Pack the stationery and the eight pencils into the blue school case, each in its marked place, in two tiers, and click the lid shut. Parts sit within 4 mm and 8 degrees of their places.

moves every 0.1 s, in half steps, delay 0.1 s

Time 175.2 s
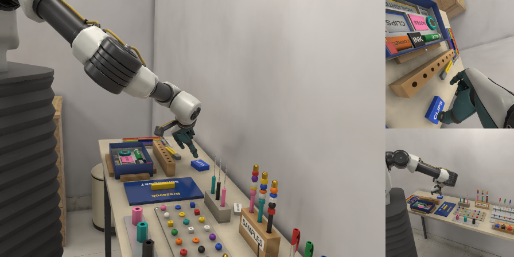C517 R502611537540588524449500586048t515503625i515590626m507543574r490540566l478539559e454531449

R526502497
hold
hold
hold
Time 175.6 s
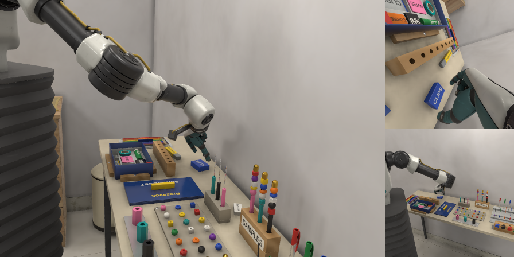C517 R510612537540588523450500587048t515503625i515590626m507543574r490540566l478539559e455534453

R498498502
hold
hold
R496514501
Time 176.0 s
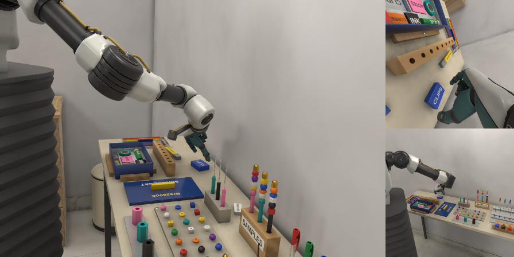C517 R510613537541588523450500587048t515503625i515590626m507543574r490540566l478539559e455534453

R496530501
R494540501
R496534501
R496522501
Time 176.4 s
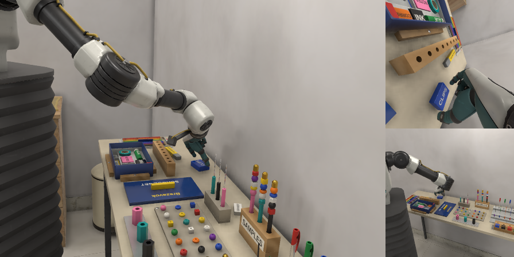C517 R509619537540588523450500587048t515503625i515590626m507543574r490540566l478539559e451541457

hold
hold
hold
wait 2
R498494498
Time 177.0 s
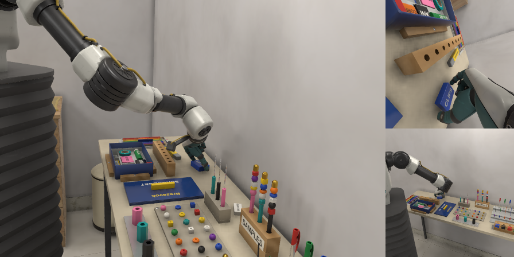C517 R509621537541588523450500587048t515503625i515590626m507543574r490540566l478539559e451542457

hold
hold
hold
Rt500511500i500490500
hold
